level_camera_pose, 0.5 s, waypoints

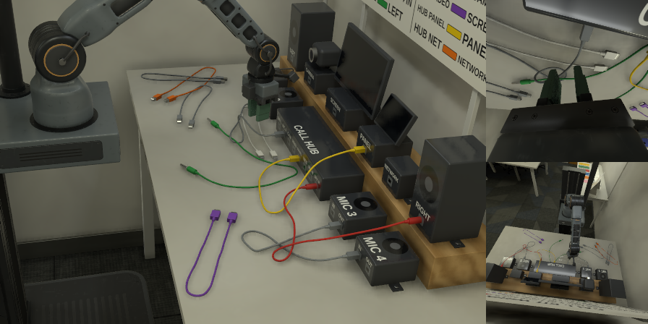R 77 804 1601, 0 100 -1, 58 -1 -81, 25. Base. Camera 889, 2 51 86, 100 -4 0
R519701650500600499558499419025 B500500500

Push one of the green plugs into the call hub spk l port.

R503701659500600500600500496025
